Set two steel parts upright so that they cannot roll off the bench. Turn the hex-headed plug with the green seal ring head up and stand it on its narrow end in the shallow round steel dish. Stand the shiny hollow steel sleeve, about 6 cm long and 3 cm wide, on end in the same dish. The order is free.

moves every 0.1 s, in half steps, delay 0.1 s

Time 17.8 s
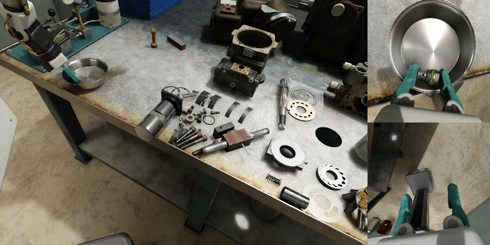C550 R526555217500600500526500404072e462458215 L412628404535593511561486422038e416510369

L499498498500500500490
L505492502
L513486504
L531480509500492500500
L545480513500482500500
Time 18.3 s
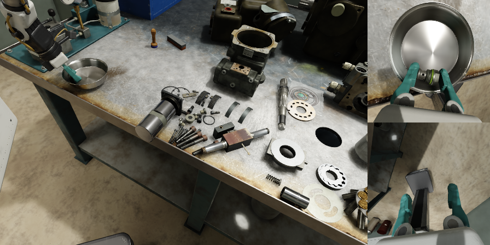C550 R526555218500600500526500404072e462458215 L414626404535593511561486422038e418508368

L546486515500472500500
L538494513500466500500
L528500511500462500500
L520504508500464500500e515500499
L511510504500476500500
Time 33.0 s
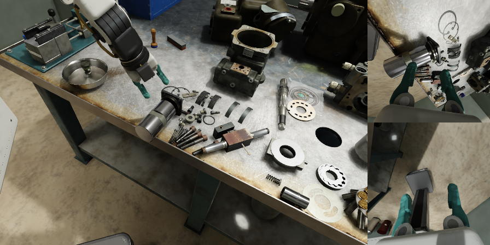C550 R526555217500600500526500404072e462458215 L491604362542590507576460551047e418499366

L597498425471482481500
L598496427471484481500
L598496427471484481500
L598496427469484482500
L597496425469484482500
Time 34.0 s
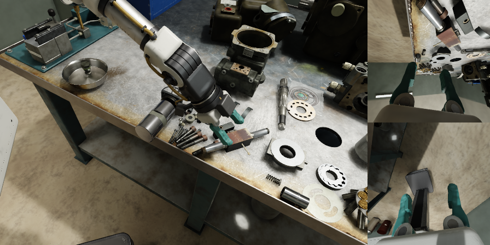C550 R526555217500600500526500404072e461458215 L538604327566572479548481586047e440534364

L594522429466488486500
L590530430467488487500
L586540435470490488500
L579546438471490490500
L563542451476492492500
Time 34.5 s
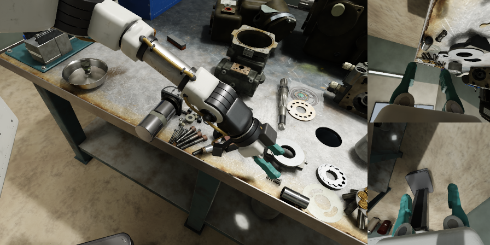C550 R526555217500600500526500404072e461458215 L561611310575558467539502592047e457548349

L545532464483494493500
L526514485491496496500
hold
hold
hold
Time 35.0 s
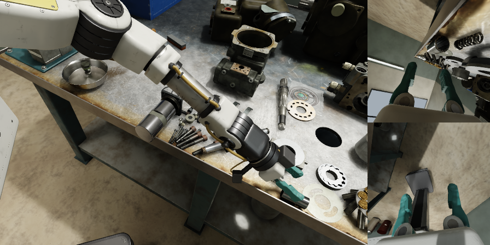C550 R526555217500600500526500404072e461458215 L569616304578551464536511593047e465548341

hold
hold
L509526496
L519548493
L521552492
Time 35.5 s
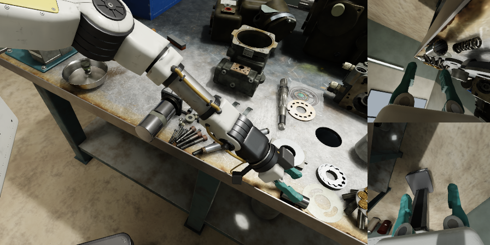C550 R526555217500600500526500404072e461458215 L571621303578551464535511593047e470547336

L512542496
L502534499
L498526501
hold
L496504500
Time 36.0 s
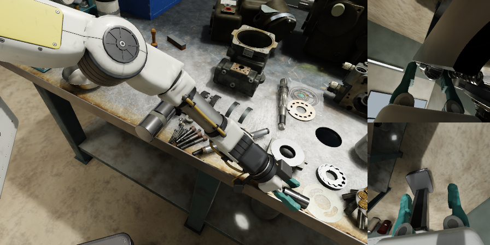C550 R526555217500600500526500404072e461458215 L573630303578551464536511593047e473551325

hold
hold
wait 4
L496496502
hold
hold
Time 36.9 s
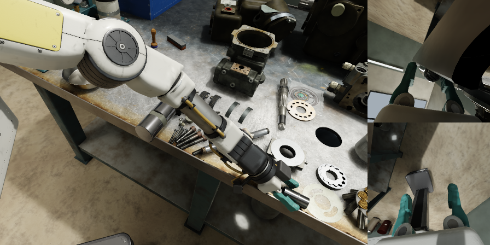C550 R527555217500600500526500404072e461458215 L573630303578551464535511593047e473551326

hold
L497496499500500500460
L497496499500500500460
L497498499500498500460
L497498499500498500460
L497498499500500500469
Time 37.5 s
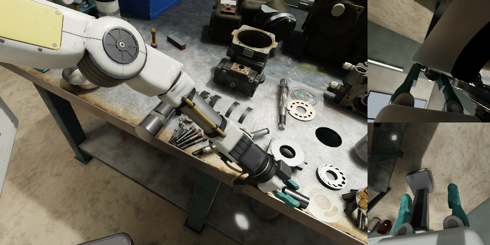C550 R526555217500600500526500404072e461458215 L573629303578551465535511593030e473551326

hold
L496488500
L496468500
L487444509503500501500
L465426515509502504500
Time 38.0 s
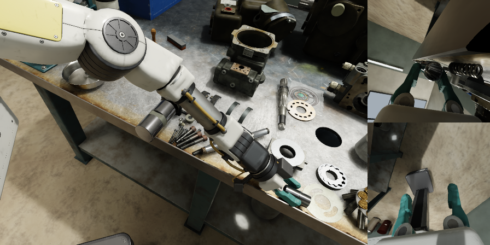C550 R527555217500600500526500404072e461458215 L572625303578552465535510593030e471548332

L446408527515504504500e405514614
L434398537520506504500e399512602
L426406548524506504500e415482585
L419424552527508509500e429454573
L413442554528510511500
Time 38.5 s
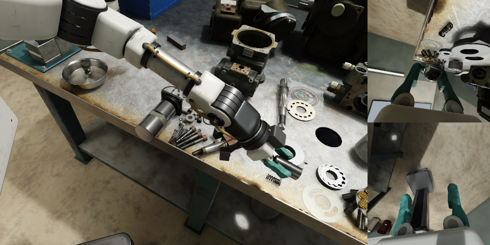C550 R526555217500600500526500404072e461458215 L557604313574561473538495592030e450547356

L408456557529510513500
L401470561531510513500
L397480562531510513500
L395490563532512515500
L396498565532512515500e436430523
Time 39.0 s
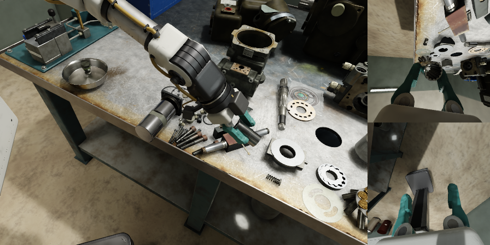C550 R526555217500600500526500404072e462458215 L534596328566574484547476585030e433530367

Re503502501 L396500565530512516500e438432515
L397502567531512518500e436434510
L395502568531512518500e443428502
L394502566529512519500e448426495
L394502566529512519500e450426489
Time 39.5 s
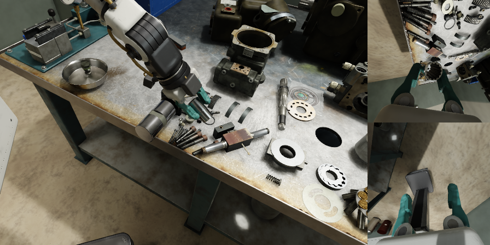C550 R526555217500600500526500404072e462458216 L509597345555584498559463572030e417513369

L396502565529514519500e452430484
L396500565529514519500e452432479
L394500566528514520500e458434474
L395500568527514522500e462434472
L397500567527514522500
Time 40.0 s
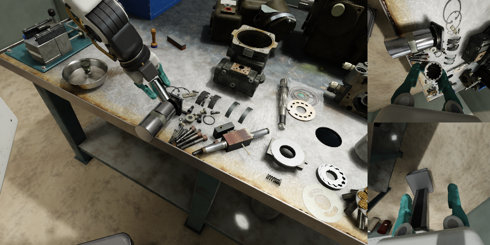C550 R526555217500600500526500404072e462458216 L484597361542590513573458554030e406497364

L395500568527514522500
L393500567527514522500
L394502566525514523500
L394504566525514523500
L394508566525514523500e473484482
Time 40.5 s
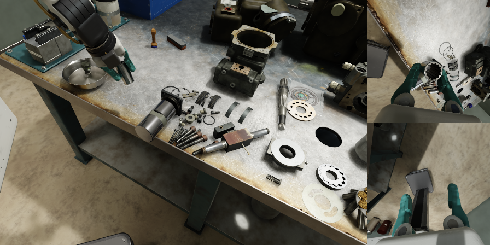C550 R526555217500600500526500404072e462458216 L459598377528592529586463535030e399487357

L394512566523514524500e470498488
L397520567523514524500e470510495
L400528563523514524500e471520501
L403536562521512525500e472532507
L408542557519512524500
